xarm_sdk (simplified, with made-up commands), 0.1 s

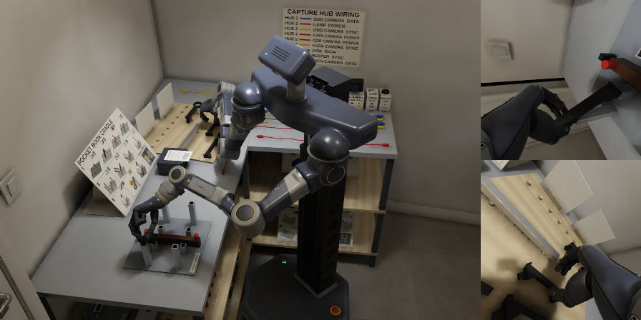R -26 -705 73, -21 -15 -97, 58 -82 0, 28, tips 15 25 125, 24 68 125, 7 68 126, -10 40 67, -21 39 60. L 615 -107 149, 52 50 -70, -70 71 -1, 15, tips 15 -31 124, 24 -61 126, 6 -61 125, -10 -43 56, -22 -42 51. Base. Camera 925 1011 1260, -44 -67 -60, -82 57 -5
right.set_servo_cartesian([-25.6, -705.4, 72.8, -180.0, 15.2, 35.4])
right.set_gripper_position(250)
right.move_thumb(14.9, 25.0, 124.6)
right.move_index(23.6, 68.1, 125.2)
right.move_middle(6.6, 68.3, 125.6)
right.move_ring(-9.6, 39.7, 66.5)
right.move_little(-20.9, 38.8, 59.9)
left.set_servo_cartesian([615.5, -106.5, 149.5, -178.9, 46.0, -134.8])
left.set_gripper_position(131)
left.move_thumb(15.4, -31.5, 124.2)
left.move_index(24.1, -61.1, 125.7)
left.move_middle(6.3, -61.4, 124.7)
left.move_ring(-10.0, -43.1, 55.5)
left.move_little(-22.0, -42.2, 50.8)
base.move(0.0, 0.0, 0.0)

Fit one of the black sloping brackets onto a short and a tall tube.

right.set_servo_cartesian([-25.6, -705.5, 72.7, -180.0, 15.2, 35.4])
right.set_gripper_position(247)
right.move_thumb(15.0, 24.9, 124.6)
right.move_index(23.6, 68.3, 125.5)
right.move_ring(-9.7, 40.2, 65.9)
right.move_little(-20.7, 38.7, 59.9)
left.set_servo_cartesian([615.0, -106.1, 144.5, -179.0, 45.9, -134.8])
left.set_gripper_position(4)
left.move_thumb(17.3, -49.4, 118.3)
left.move_index(22.2, -50.7, 122.4)
left.move_middle(6.1, -54.7, 122.3)
left.move_ring(-10.1, -43.3, 55.3)
left.move_little(-21.7, -42.2, 50.9)
base.move(0.1, 0.0, 0.0)
